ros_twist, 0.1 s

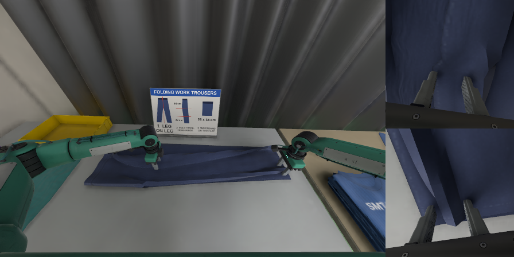R 498 -465 21, 0 0 -100, 100 -3 0, 44. L 527 188 28, 0 0 -100, 100 -5 0, 39. Base. Head 0 42. Camera 138 -1 630, 74 0 -67, 0 -100 0

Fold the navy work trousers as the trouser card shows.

right_twist: {linear: {x: 0.000, y: 0.000, z: 0.000}, angular: {x: 0.00, y: 0.00, z: 0.00}}
right_gripper: {position: 0.044}
left_twist: {linear: {x: 0.000, y: 0.003, z: -0.006}, angular: {x: 0.00, y: 0.00, z: 0.00}}
left_gripper: {position: 0.039}
cmd_vel: {linear: {x: 0.000, y: 0.000}, angular: {z: 0.00}}
head: {pan: 0.00, tilt: 0.00}
